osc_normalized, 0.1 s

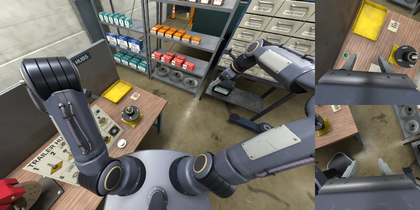R 503 -337 360, 26 25 -93, 69 -72 0, 66. L 495 444 235, 41 -9 -91, -23 -97 -1, 66. Base. Head 0 55. Camera 45 0 779, 57 0 -82, 0 -100 0

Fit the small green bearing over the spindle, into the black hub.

[0.000, 0.000, 0.000, 0.000, 0.000, 0.000, -0.19, 0.024, 0.139, -0.046, -0.002, 0.006, 0.096, -0.21, 0.000, 0.000, 0.000, 0.000, 0.000]
